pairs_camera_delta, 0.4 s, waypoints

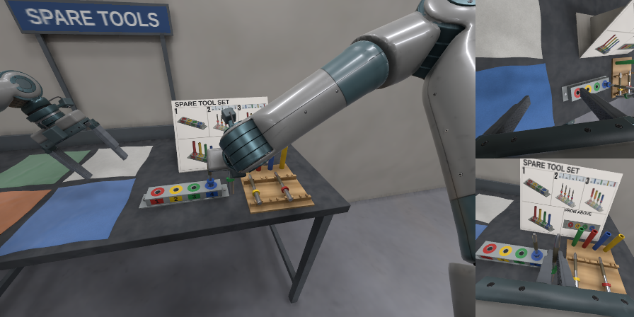R -26 23 544, -15 16 97, 98 -10 17, 11. L -428 22 569, 41 73 55, 89 -46 -6, 128. Base. Head -11 32. Camera 448, 0 -85 -53

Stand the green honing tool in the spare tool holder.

R: position x=-94 y=-6 z=-9 rotation rx=+17.5 ry=-2.7 rz=+2.7 grip=-11 | L: position x=+0 y=+0 z=+0
